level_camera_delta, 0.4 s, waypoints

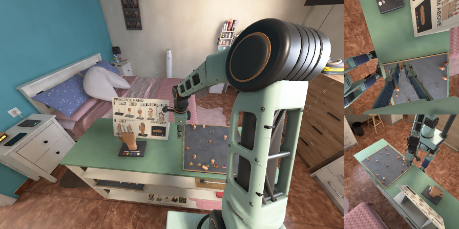R 42 536 454, 0 100 0, 2 0 100, 17. Base. Camera 1543, 0 65 76, 100 0 0

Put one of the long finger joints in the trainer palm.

R360421507500500501494 B500500500
